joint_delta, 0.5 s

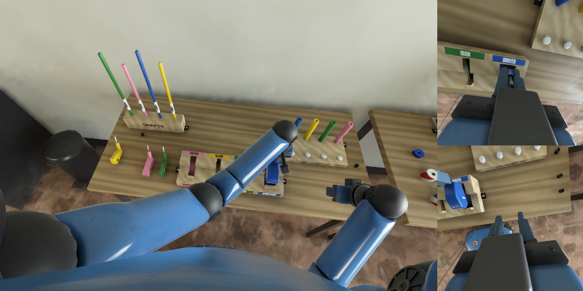R joints 33 -13 133 13 -100 -29, 378 -349 188, 41 1 -91, 1 -100 0, 34. L joints -42 33 63 -2 -87 42, 522 -164 119, 14 -7 -99, 0 -100 7, 14. Torso joints 641. Base. Camera 98 8 872, 52 6 -85, 11 -99 0

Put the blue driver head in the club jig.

L502502486501512498486 B500500500
